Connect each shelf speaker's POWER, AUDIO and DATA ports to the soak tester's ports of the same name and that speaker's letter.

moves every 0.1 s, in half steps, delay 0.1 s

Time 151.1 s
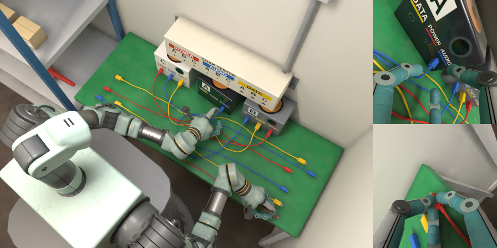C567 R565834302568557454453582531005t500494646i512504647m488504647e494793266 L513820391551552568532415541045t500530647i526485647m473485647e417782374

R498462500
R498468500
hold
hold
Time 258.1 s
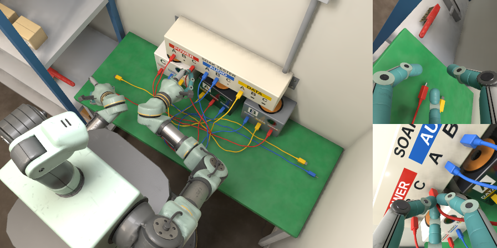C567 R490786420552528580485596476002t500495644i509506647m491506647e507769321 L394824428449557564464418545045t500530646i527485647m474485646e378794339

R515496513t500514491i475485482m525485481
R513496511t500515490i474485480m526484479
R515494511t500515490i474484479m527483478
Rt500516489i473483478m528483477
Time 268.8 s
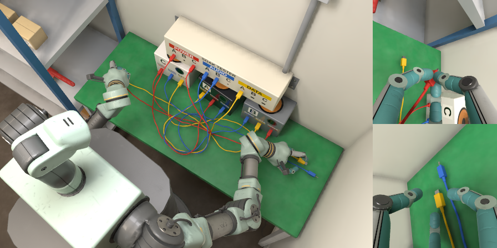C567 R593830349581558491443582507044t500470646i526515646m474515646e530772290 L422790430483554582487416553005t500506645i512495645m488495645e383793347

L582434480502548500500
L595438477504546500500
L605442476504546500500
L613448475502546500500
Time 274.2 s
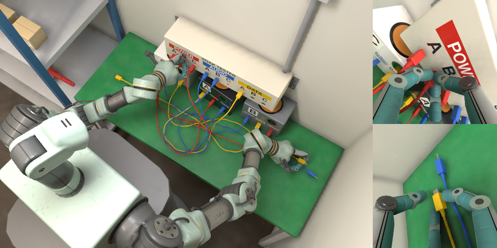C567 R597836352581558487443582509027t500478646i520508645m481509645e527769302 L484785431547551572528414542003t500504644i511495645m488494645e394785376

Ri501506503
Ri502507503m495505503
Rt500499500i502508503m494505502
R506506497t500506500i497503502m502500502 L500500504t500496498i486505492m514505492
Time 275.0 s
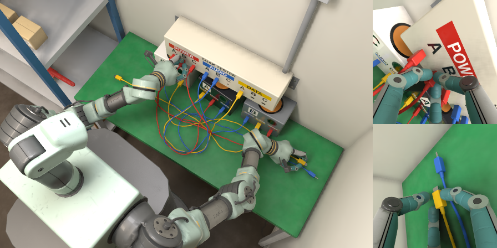C567 R597837352581557487443582509020t500484647i521506645m485506647e527769303 L483784431547550572528414542009t500506644i512494645m485493646e394785376

Rt500505500m505499500 L490494481t500512501i507496501m495495500
Rt500506500i500506502m505499500 L485490470t500521502i514491501m486489500
Rt500505500i501507502m505499500 L480486462t500519502i514491501m486490500
Rt500506500m501501500 L478486458i512492501m492495501
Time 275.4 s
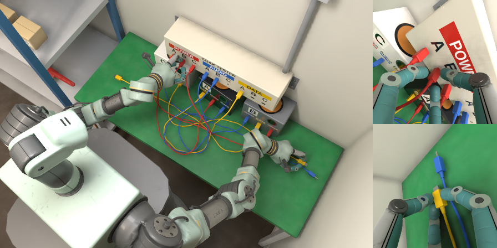C567 R597837352581557487443582509013t500491647i521506644m490505647e527769303 L480783427547550572528414542039t500525646i523487646m474485646e392786373

R511508493 L476486458t500505500i509494500m500500501
Rt500504497i497504501m506498497 L480486462i502498500m503502500
Rt500506496i493502500m510495495 L483488466i498501500
R511504493 L488490477i496503500
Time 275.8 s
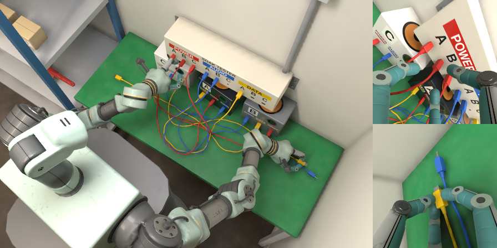C567 R597837352581557487444582509010t500493646i522506643m491504646e526769303 L476781421547550573528414542047t500530646i529483646m473484646e390788369

R509494493t500507496i492502500m509495495 L495494485i497502500
R509484493t500508496i491501499m510495494
R509472493m510495495
R507464495t500506497
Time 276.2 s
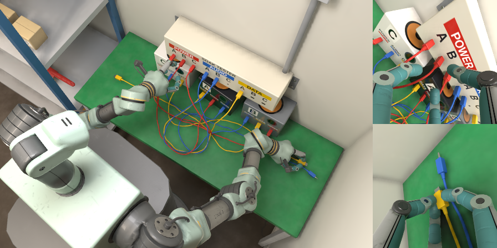C567 R599835352581557487443582509008t500495645i520508645m492505646e528769301 L476781420547551572528414542045t500530646i526485646m474485646e389788368

R500460496t500504498i493499499m508495496
R494466495t500503498i494500499m507495496e515494485
Re511494495
hold
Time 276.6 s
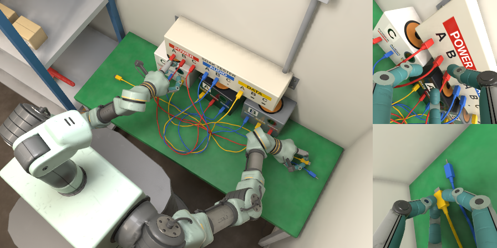C567 R599830351581557488444582509009t500495645i520509646m492505646e531769297 L476781419547550573528414542045t500530646i526485646m474485646e389788368

Rm507496496
R500496500
Ri495499498
R496494498 L496498500
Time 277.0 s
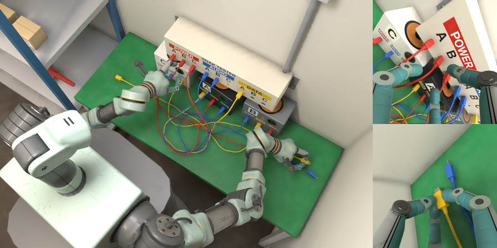C567 R599830351581557488444582509009t500495645i520509646m492505646e531768297 L476781420547550573528414542045t500530646i526485646m474485646e389788368

R491486489 L482494502500494500500
R484478478500502500500 L463492507500488500500
R475470465 L441492512498476500500
R464466452500504500500 L424494519498468498500
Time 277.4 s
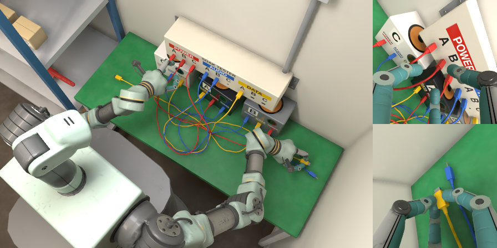C567 R597828349581557487444582509009t500495645i520509645m492505646e531770292 L471780421543551575525414544045t500530646i526485646m474485646e388789366

R454472437500504500500 L409498527498460498500
R445482428500504500500i494498498m508496496 L400504533498454500500
R446500431498504500500t500505498i493498498m509496496 L396508538498452500500
R454514439498504500500i492497497m510495494 L398514538496450500500
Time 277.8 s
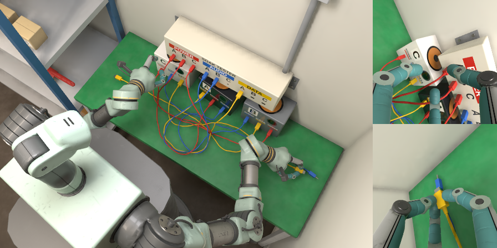C567 R589825338581557486444582511009t500495645i520509645m492505646e530775279 L455781426524552582513414550045t500530646i526485646m474485646e386791360

R466524455t500506497 L402518539498450500500
R475526467t500503498i495499498m507496496 L410526536498450500500
R486530483500502500500 L421534533498450500500
R493534491 L431542528498450500500
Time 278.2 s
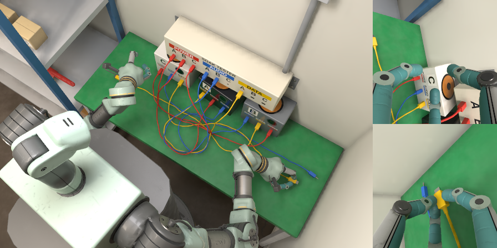C567 R584829332580557484444582511009t500495645i521509645m492505646e527778273 L439785433500553585498415553045t500530646i526485646m474485646e387792356

R496534498 L439550524496450500500
R498528498 L448558521496450500500
R498518500 L454562520498450500500
R498510500 L460566516498452500500
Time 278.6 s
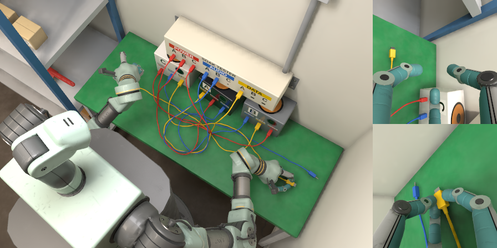C567 R584835331580557484444582511009t500495645i521509645m492505646e526778275 L429795437476554580482416552045t500530646i526485646m474485646e392793352

R498504500 L464570515498452500500
L466572515498452498500
L471576513498450498500
L475578512496450500500
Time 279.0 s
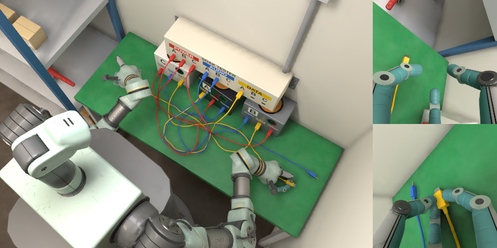C567 R584836332580558484444582511009t500495645i521509645m492505646e526778275 L423807439455555570468417545045t500530646i526485646m474485646e401793351

L477580512496450500500
L479582510496452500500
L481578508498456498500
L485570507498460498500
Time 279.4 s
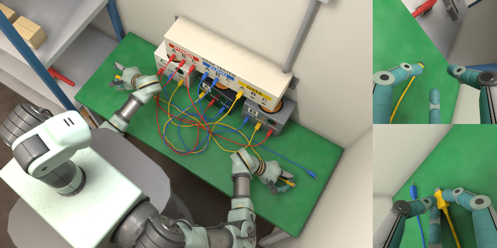C567 R584836332580558484443582511009t500495645i521509645m492505646e526778275 L419819441439556555457417537045t500530646i526485646m474485646e409791353

L489556505498468498500
L492542503498476500500
hold
L496510500
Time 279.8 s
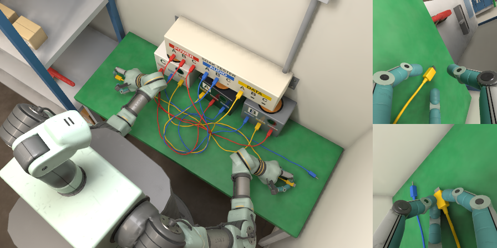C567 R584836332580558484443582511009t500495645i521509645m492505646e526778275 L417830441429557542451418529045t500530646i526485646m474485646e418787359

hold
hold
hold
R498498500t500502499i497499499m504498498
Rt500500499i499500500m501500500
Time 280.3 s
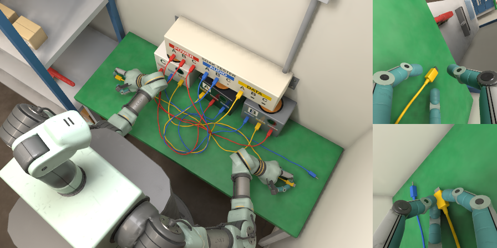C567 R584836331580558484444582511009t500495645i521509645m492505646e526778275 L417830441429557542451418529045t500530646i526485646m474485646e418787360

Rt500498500i501501500m499501500
R496496500t500497500i503502500m498501500
R496494500t500496500i503502500m497502499
R496492500t500488501i507505501m491505500
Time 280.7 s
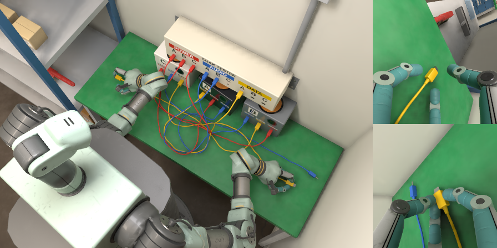C567 R584836332580558484444582511013t500492645i523510646m490506647e526778275 L417830441429557542451418529045t500530646i526485646m474485646e418787360

R498490498t500480501i513509501m484509500
R498490498t500482501i510508501
R498488498i506505500
R498488498i503504500
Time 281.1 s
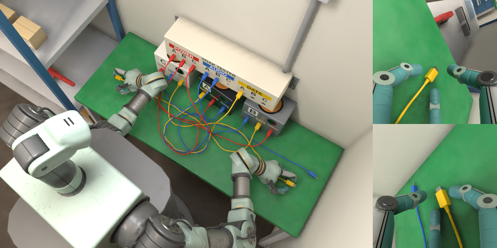C567 R584835332580558484444582511042t500474646i532516646m478513646e526778275 L417830441429557542451418529045t500530646i526485646m474485646e418787360

R498484498i502504500
R496478498i499500500
R477476490i496498500
R459474484i494496500
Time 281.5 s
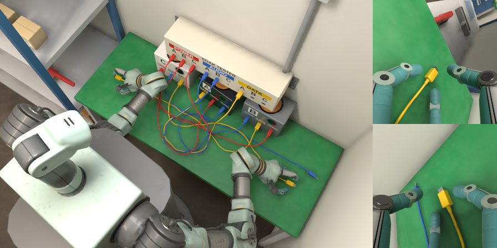C567 R584832331580558484443582511050t500470647i534520647m474515646e526779273 L417830441429557542451418529045t500530646i526485646m474485646e418787360

R461482484i494496500
R477488490i495497500
hold
hold
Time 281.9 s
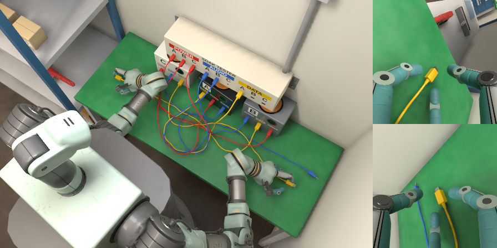C567 R578830329580558484443582511045t500470647i527516646m474515646e524780270 L417830441429557542451418529045t500530646i526485646m474485646e418787360

hold
R496498502500506498500e498500518
R491500505500514498500e491504533
R487502509500524498500
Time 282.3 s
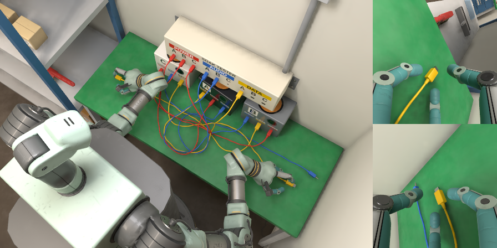C567 R578830329580557484444582512044t500470647i526515646m474515646e523780271 L417830441429557542451418529045t500530646i526485646m474485646e418787360

R483504512498532498500
R481504512498536498500
R481504512498538498500
R483502510500532498500
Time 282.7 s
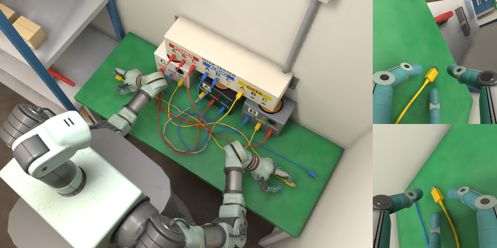C567 R576831331576556468448583521044t500470647i526515646m474515646e517782283 L417830441429557542451418529045t500530646i526485646m474485646e418787360

R487502509500524498500
R492500503
hold
R498496498500502500500
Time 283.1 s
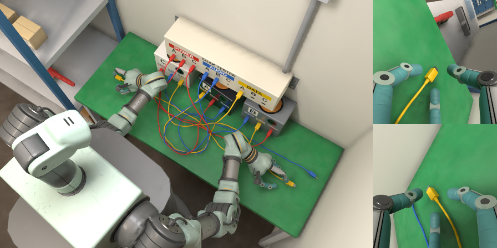C567 R574832332572556459452583528044t500470647i526515646m474515646e514782290 L417830441429557542451418529045t500530646i526485646m474485646e418787360

hold
hold
hold
R510506501t500505500i496498500m504498500
R520516502
